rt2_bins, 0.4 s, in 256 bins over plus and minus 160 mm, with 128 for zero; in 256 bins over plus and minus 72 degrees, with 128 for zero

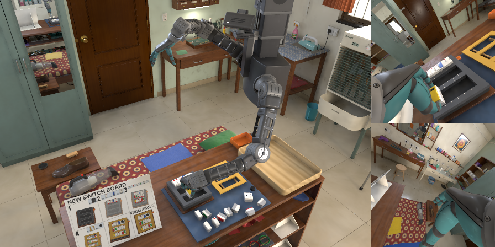R 587 39 689, 0 0 -100, 100 0 0, 96, tips 15 -12 123, 21 106 124, 4 106 125, -13 107 122. L 493 469 129, 0 -1 -100, -41 91 -1, 25, tips 15 -18 124, 15 -73 125, 7 -44 63, -10 -42 56. Base. Camera 648 1582 1380, -10 -81 -58, -99 12 0

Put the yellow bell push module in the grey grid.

0 128 128 128 128 128 128 0 128 128 128 128 128 128 128 128 128 128 128 128 136 125 124 128 128 128 228 128 128 128 128 128 128 128 127 127 128 127 127 128 128 128
